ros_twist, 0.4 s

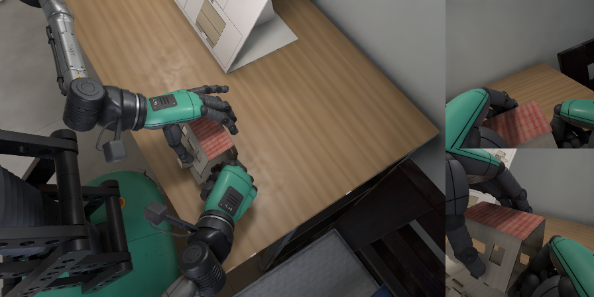R 404 -54 12, -4 64 -76, 82 46 34, 0, tips 21 44 81, 18 41 122, 6 43 74, -10 40 66, -22 39 60. L 400 -24 75, 37 -29 -88, -92 -21 -32, 80, tips 15 1 124, 21 -94 125, 4 -94 125, -12 -95 122, -38 -123 85. Base. Camera 362 -306 659, 9 41 -91, 96 -28 -3

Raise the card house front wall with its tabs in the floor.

right_twist: {linear: {x: 0.000, y: 0.000, z: 0.000}, angular: {x: 0.00, y: 0.00, z: 0.00}}
right_gripper: {position: 0.000}
right_thumb: {thumb_x: 0.000, thumb_y: 0.000, thumb_z: 0.000}
right_index: {index_x: 0.000, index_y: 0.002, index_z: 0.002}
right_middle: {middle_x: 0.000, middle_y: 0.000, middle_z: 0.000}
right_ring: {ring_x: 0.000, ring_y: 0.000, ring_z: 0.000}
right_little: {little_x: 0.000, little_y: 0.000, little_z: 0.000}
left_twist: {linear: {x: 0.012, y: 0.003, z: -0.049}, angular: {x: -0.20, y: 0.55, z: -0.02}}
left_gripper: {position: 0.079}
left_thumb: {thumb_x: 0.000, thumb_y: 0.000, thumb_z: 0.000}
left_index: {index_x: 0.000, index_y: 0.000, index_z: 0.000}
left_middle: {middle_x: 0.000, middle_y: 0.000, middle_z: 0.000}
left_ring: {ring_x: 0.000, ring_y: 0.000, ring_z: 0.000}
left_little: {little_x: 0.000, little_y: 0.000, little_z: 0.000}
cmd_vel: {linear: {x: 0.000, y: 0.000}, angular: {z: 0.000}}
